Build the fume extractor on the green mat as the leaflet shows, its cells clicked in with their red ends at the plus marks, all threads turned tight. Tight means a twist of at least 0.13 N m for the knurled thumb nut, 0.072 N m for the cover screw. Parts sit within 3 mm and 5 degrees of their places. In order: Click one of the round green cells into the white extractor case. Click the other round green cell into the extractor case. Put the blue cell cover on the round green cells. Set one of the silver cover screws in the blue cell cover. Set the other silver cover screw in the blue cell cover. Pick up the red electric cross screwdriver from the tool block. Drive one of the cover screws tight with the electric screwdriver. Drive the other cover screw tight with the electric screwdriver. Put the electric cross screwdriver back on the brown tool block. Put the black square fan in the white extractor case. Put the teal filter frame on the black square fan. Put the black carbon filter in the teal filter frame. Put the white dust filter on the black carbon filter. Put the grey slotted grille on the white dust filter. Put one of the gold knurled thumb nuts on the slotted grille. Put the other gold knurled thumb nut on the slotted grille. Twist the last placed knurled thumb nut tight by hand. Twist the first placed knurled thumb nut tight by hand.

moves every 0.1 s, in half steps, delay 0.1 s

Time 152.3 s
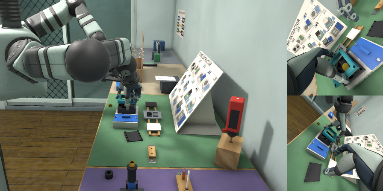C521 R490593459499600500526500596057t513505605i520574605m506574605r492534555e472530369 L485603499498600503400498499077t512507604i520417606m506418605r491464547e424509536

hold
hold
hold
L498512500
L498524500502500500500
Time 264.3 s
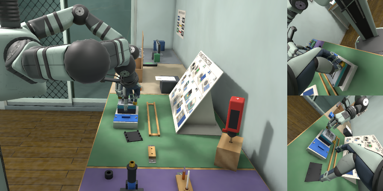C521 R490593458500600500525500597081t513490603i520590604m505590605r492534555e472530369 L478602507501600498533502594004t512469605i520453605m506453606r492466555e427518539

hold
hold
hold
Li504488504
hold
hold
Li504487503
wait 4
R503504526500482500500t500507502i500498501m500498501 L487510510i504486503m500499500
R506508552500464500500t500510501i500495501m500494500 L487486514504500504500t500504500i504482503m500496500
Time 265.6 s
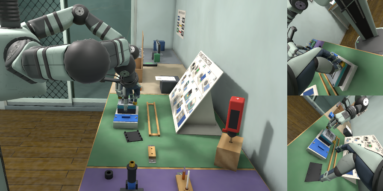C521 R490593460500600500521499598081t513491603i520589604m505589605r492534555e473529371 L477602508500600498533501594004t512469605i520452606m506453606r492466555e427517539

R509512575498446500500t500513501i500492501m500491500 L493464525502488500500t500507500i504479501m500493500
R508512588498436498500t500512500i500491500m500489500 L500446538500472498500t500510499i498495498m500490499
R507514592500430498500t500511500i500490500m500489500 L501452558500452498500t500511500i497500498m500489500
R508518588500432500500t500511500i500490500m500489500 L505464578500438500500t500512500i497500498m500488500
R507520574500444500500t500511500i500489500m500489500 L506472588500430500500t500512500i498495499m500489500
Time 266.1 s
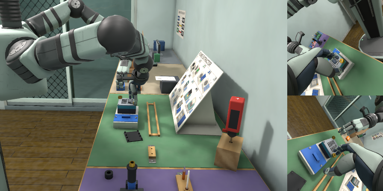C521 R493597482500600499465501594052t513509604i520574605m505573605r492534555e486519399 L477592520500600499501501600032t512482605i521436606m506439605r492466555e418509548

R504520554500460500500t500511500i500489500m500489500 L509480590500428500500t500512500i499492500m500489500e446488557
R501512526502480500500t500503500i500489500m500489500 L506484588500428498500t500512500i500490500m500489500
R499502506502494500500t500502500i500495500m500495500 L506488582500432498500
Rt500502500i500495500m500495500 L503492564500444500500
Ri500499500m500499500 L503496546500460500500
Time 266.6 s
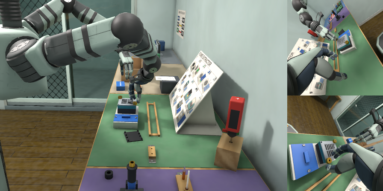C521 R494600489500600499448501585031t513518605i520562605m505561605r492534555e488519410 L480589542500600499443501582060t512497605i520425605m506425605r492466555e405506559

Rt501507499i500496499m500497499r500500498 L503500526500480500500
R500502500t500501500i500498500m500499500r500500501
Rt500502500i500498500m500498500r500500501 L498500500
Rt500498500m500500501 L498498498502500500500
Rt500499500
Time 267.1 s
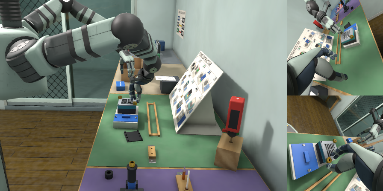C521 R494600489500600499448501586024t513521604i520558605m505558605r492534556e488519410 L480589546500600499436501577061t512497605i520425605m506424605r492466555e403506560

R496498498500496500500t500501500i500499500m500499500
R498500500500472500500t500504500i500496500m500495500
R498502502500448500500i500496500m500494500
R498502502500436500500t500504500i500495500m500495500
R498500502500432500500t500503500i500495500m500494500
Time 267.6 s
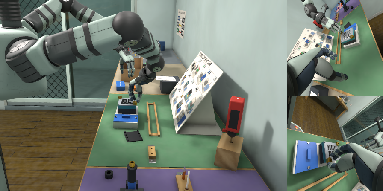C521 R494600489500600500425500566016t513524604i520554605m505553606r492534556e488518419 L481589546500600500436500577061t512497605i520425605m506424605r492466555e403506560

R498500502500432498500t500503500i500495500m500494500 L496500498
R496498502500434498500t500503500i500495500
R496498500500434500500t500504500
R498500500500434500500t500504500
R498500500500434500500t500503499i500498499m500498499
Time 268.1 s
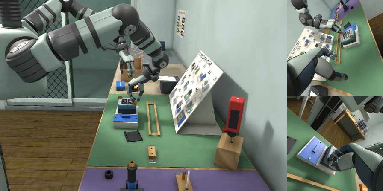C521 R494600490500600500401500510005t513529604i520548605m505547606r492534556e483514440 L480589546500600500436500577061t512497605i520425605m506424605r492466555e403505560

R498500500498438500500t501513495i498492497m500493496r500500498
R498510500498460498500t499501500i500500501m500501500r500500499
R498522498500492498500t500506498i499498499m500498499
R499518494502544500500t501507498i499497499m499497499r500500498
R501518494502590500500t500497501i501504501m500502501r500500501e545514406
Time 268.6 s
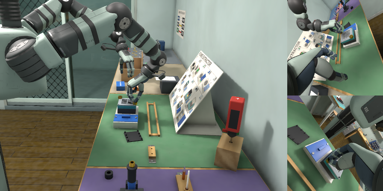C521 R494601490501600500400501493000t512534603i519543604m505543604r492534554e481514447 L480588546500600500436501577061t512497605i520425605m506424605r492466555e403505560

R501518494500612502500m500502501e544514378
R499518494500618502500t501502499i500501500m500499500r500500501e535520371
R499516492500620502500t501504499m500500501r500500498e523522372
R499516492500620502500t501506498i500501501m500499500e512524382
R499516492498618502500t502507498m500499500r500500498e503520405
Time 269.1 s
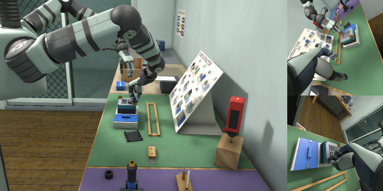C521 R494602490501600500441500581000t512533603i519542603m505543603r492534553e488516415 L480589546500600500436500577061t512497605i520425605m506424605r492466555e403506560

R497516492498618502500t502508498i500500501r500500498e498516430
R495516493498618502500t502509497m500498499e497508458
R493516493500616502500t503510496r500501498e499500490
R493516493500608502500t503511496i500499500m500497499r500501498
R491516495500598502500i501500500r500500498
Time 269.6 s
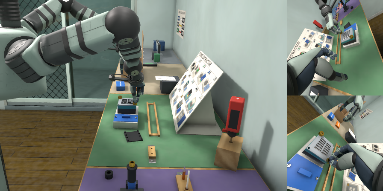C521 R494602489501600500538500592000t511533603i518541603m505542603r492535551e486514408 L480589546500600500436500577061t512497605i520425605m506424605r492466555e404506560

R491516495498590502500t503508497i500501500m500498499r500500498
R489516495498588502500t503507498i500502501m500499500r500501498
R492514497500588502500t503505498i500502501m500501500r500501498
R492514499500590502500t503506498i500501501m500499500
R492514499500596500500t503507498r500501499
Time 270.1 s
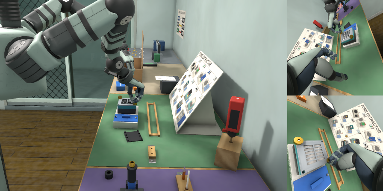C521 R493602489500600500593500537000t511534603i519542603m505542603r492535548e480505436 L480589546500600500436500577061t512497605i520425605m506424605r492466555e404506560

R492508501500582500500t503510496i500499500m500497499e457502610
R492496499500546500500t503511496e468492556
R494490499500496502500t503509497i500499500m500498499e492486497
R500490496500442500500t501496502i501505502m500505502r500498506
R501494494502408500500t500495502e530484396
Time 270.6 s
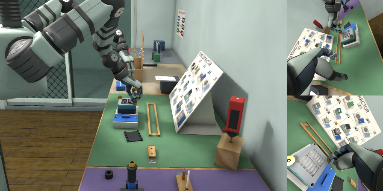C521 R493601490500600498598500519000t513536603i519544604m506544604r492536548e475502444 L480589546500600499436500577061t512497605i520425605m506424605r492466555e403506560

R501498492502400500500r500499506e519480389
R502498496502402500500r500499504e506480401
R500496500502402500500e501486421
R500494502502400500500e510504432
R502496502500394500500
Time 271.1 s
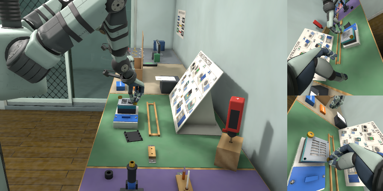C521 R493601489500600498546501589003t512532604i520547605m505547605r492533555e477498421 L480589546500600500436500577061t512497605i520425605m506424605r492466555e403505560

R504498500500390502500
R504498500502386502500
R502498500502384500500
R500500502500384500500
R498498502498384500500
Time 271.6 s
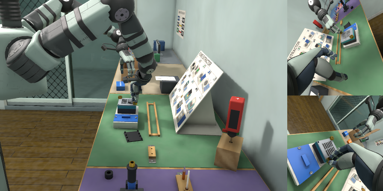C521 R494600489501600500448501586003t512531604i520547605m505547605r492533555e482505423 L480589546500600500436500577061t512497605i520425605m506424605r492466555e403505560

R496498502498386500500
R496500502500386500500
R496500500498386502500
R496498500498386500500
R496506500498414500500
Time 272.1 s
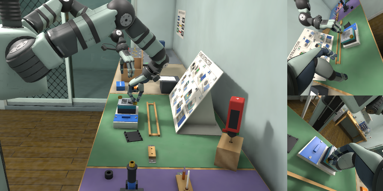C521 R494600490500600500400500498003t512531604i520547605m505547605r492533555e480512448 L480589546500600500436500577061t512497605i520425605m506424605r492466555e403505560

R496518500500460500500
R498520496500520500500
R501518494500576500500
R504518496500608500500
R504518496500618500500m500502501e526484396
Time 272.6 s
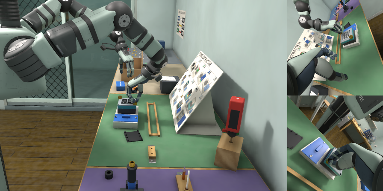C521 R493601490500600500403500523001t512531604i519545604m505545604r492533555e482512443 L480588546500600500436500577061t512497605i520425605m506424605r492466555e404506560

R503518494500620500500i501504502m500503501
R501518492500620500500m500503502
R501518492500620500500t501500500i501505502m500503502
R499518492500618502500i501506502m500503502
R499518490498618502500i501507503m500504502
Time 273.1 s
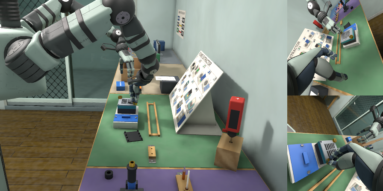C521 R494601490501600501471500596001t512531604i519543604m505545604r492533555e482505419 L480589546500600500436500577061t512497605i520425605m506424605r492466555e404506560

R497518490498618502500t501501500i501508503
R495518491498614502500i501509503m501505502
R493518493498604502500m501505502
R493518493498596502500i502510503
R493518495498590500500i502510503
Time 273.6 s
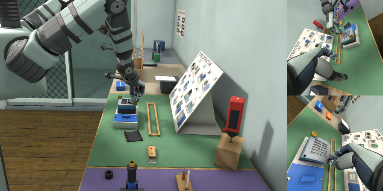C521 R494601489500600500562500579001t513532604i519544604m505548605r492533555e476497427 L480589546500600500436500577061t512497605i520425605m506424605r492466555e404506560

R493518495498588502500i502511503m500503503e461492617
R491518495498592502500i503512503e456504620
R492518497500598502500t500499500
R492514497500592502500i503512503
R492502499500556502500
